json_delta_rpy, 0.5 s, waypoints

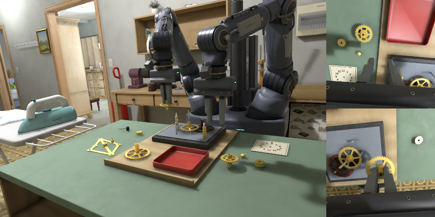R 426 -157 145, 0 0 -100, -1 -100 0, 11. L 548 80 123, 0 0 -100, 0 -100 0, 26. Base. Camera 1162 298 311, -82 -53 -22, -53 85 -8

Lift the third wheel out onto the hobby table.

{"right": {"position": {"x": -41.1, "y": -103.6, "z": -57.0}, "rotation": {"roll": -0.1, "pitch": 0.1, "yaw": 0.0}, "grip": 0.00}, "left": {"position": {"x": -69.8, "y": -88.3, "z": 24.5}, "rotation": {"roll": 0.0, "pitch": 0.1, "yaw": 0.0}}, "base": {"forward": -0.1, "left": 0.2, "turn_left": 0.0}}
